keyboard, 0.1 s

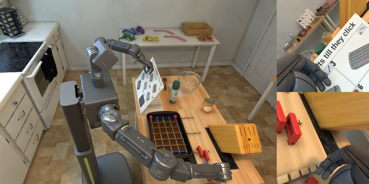R 453 932 426, -4 100 -3, 76 5 65, 23, tips 12 21 104, 20 57 105, 6 57 105, -8 34 56, -18 33 50. L 94 721 1085, 6 100 -1, -99 6 11, 9, tips 13 -29 104, 20 -50 106, 5 -50 105, -8 -33 55, -18 -33 50. Base. Camera 1894, 2 64 77, 100 -3 0

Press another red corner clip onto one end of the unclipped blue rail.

R> w1 x1
